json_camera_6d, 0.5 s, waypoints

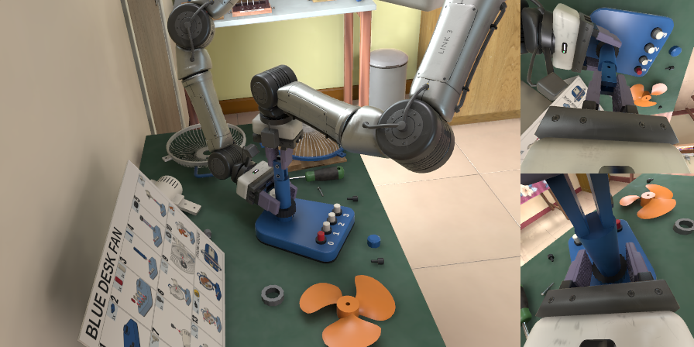R 52 58 1221, 76 50 -41, -64 47 -61, 55. L 43 -31 1159, 9 83 56, 89 19 -41, 21. Base. Camera 812, -9 -83 -55
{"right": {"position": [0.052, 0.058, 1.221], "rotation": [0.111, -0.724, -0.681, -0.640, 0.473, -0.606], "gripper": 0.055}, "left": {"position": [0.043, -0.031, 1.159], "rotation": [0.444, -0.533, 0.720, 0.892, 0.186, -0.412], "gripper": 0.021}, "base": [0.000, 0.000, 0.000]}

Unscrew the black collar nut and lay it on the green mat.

{"right": {"position": [0.051, 0.058, 1.222], "rotation": [0.139, -0.738, -0.660, -0.528, 0.508, -0.680], "gripper": 0.067}, "left": {"position": [0.044, -0.029, 1.161], "rotation": [0.443, -0.530, 0.723, 0.892, 0.184, -0.412], "gripper": 0.000}, "base": [0.000, 0.000, 0.000]}
